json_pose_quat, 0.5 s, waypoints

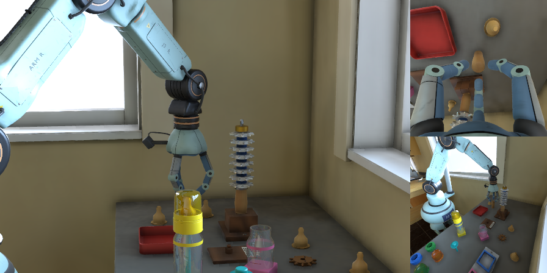R 423 238 872, 0 0 -100, 72 70 0, 41, tips 0 -29 146, 24 14 146, -24 14 146. Camera 77 -1182 1261, 26 95 -18, 96 -27 0
{"arm": {"position": [0.423, 0.238, 0.872], "rotation": [0.001, -0.390, -0.921, 0.000], "gripper": 0.041, "thumb": [0.000, -0.029, 0.146], "index": [0.024, 0.014, 0.146], "middle": [-0.024, 0.014, 0.146]}}

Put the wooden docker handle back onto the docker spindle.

{"arm": {"position": [0.423, 0.237, 0.836], "rotation": [0.001, -0.390, -0.921, 0.003], "gripper": 0.035, "thumb": [0.000, -0.028, 0.146], "index": [0.024, 0.014, 0.147], "middle": [-0.024, 0.014, 0.147]}}
